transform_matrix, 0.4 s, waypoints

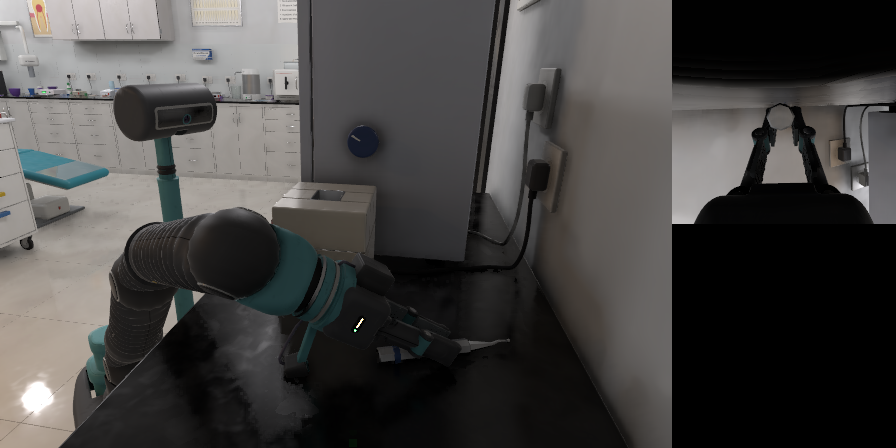R 756 225 969, 36 78 -50, -91 42 0, 17. Camera 1008 -81 1242, -77 53 -35, 57 82 1
matrix: -0.213 -0.906 0.365 0.756 -0.454 0.422 0.785 0.225 -0.865 0.001 -0.501 0.969; gripper: 0.017

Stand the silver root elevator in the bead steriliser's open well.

matrix: -0.213 -0.906 0.365 0.755 -0.454 0.423 0.785 0.224 -0.865 0.002 -0.501 0.971; gripper: 0.000
